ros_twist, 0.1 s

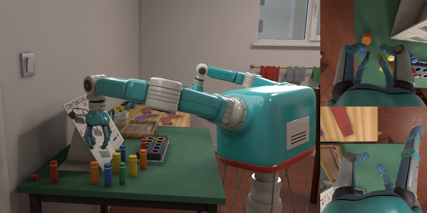R 618 -205 151, 25 4 -97, -97 9 -24, 31, tips 0 -22 123, 90 0 114, 0 22 123, -96 0 108. L 313 626 141, 1 -1 -100, 99 11 1, 42, tips 0 27 123, 28 0 123, 0 -28 123, -28 0 123. Base. Camera -619 1163 481, 73 -65 -19, -66 -75 1

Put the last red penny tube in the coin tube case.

right_twist: {linear: {x: 0.000, y: 0.000, z: 0.000}, angular: {x: 0.00, y: 0.00, z: 0.00}}
right_gripper: {position: 0.031}
right_thumb: {thumb_x: 0.000, thumb_y: 0.000, thumb_z: 0.000}
right_index: {index_x: 0.000, index_y: 0.000, index_z: 0.000}
right_middle: {middle_x: 0.000, middle_y: 0.000, middle_z: 0.000}
right_ring: {ring_x: 0.000, ring_y: 0.000, ring_z: 0.000}
left_twist: {linear: {x: 0.062, y: 0.158, z: -0.018}, angular: {x: -0.02, y: 0.01, z: 0.16}}
left_gripper: {position: 0.042}
left_thumb: {thumb_x: 0.000, thumb_y: 0.000, thumb_z: 0.000}
left_index: {index_x: 0.000, index_y: 0.000, index_z: 0.000}
left_middle: {middle_x: 0.000, middle_y: 0.000, middle_z: 0.000}
left_ring: {ring_x: 0.000, ring_y: 0.000, ring_z: 0.000}
cmd_vel: {linear: {x: 0.000, y: 0.000}, angular: {z: 0.00}}
